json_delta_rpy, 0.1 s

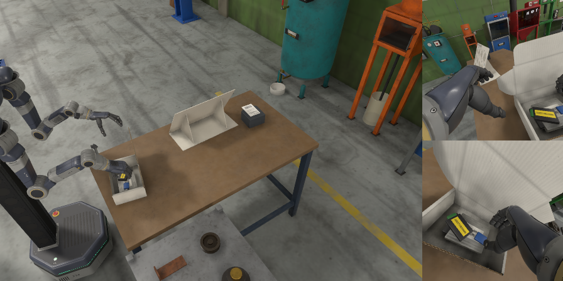R 505 -244 924, 0 8 -100, 100 0 1, 42, tips 15 18 124, 21 75 126, 4 75 125, -13 75 122, -28 79 110. L 512 -1 1040, 33 -43 -84, -94 -9 -33, 90, tips 15 6 124, 21 -99 126, 4 -99 125, -12 -99 121, -27 -96 107. Base. Camera 640 -1421 2186, 21 69 -69, 94 -33 -4

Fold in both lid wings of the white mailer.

{"right": {"position": {"x": 2.2, "y": -20.4, "z": 6.2}, "rotation": {"roll": 2.9, "pitch": 0.2, "yaw": 0.0}, "grip": 0.34, "index": {"index_x": 0.0, "index_y": -1.2, "index_z": 0.0}, "middle": {"middle_x": 0.0, "middle_y": -2.0, "middle_z": 1.0}}, "left": {"position": {"x": -3.8, "y": -9.1, "z": 5.2}, "rotation": {"roll": 1.4, "pitch": -3.6, "yaw": 1.3}}}
